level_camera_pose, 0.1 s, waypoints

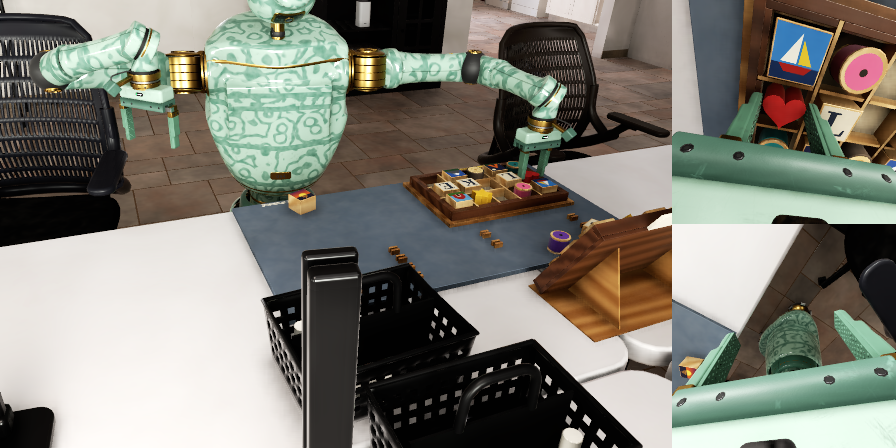R -403 487 1242, 0 100 -1, -93 0 37, 110. L 529 618 1398, 0 100 0, -93 0 -36, 50. Base. Camera 681, 1 49 87, 100 -3 0
R399622561500600499407500537110 L632655600500600500407500464050 B500500500

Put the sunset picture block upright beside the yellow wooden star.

R399622561499600500407499537110 L628650599500600500407500463066
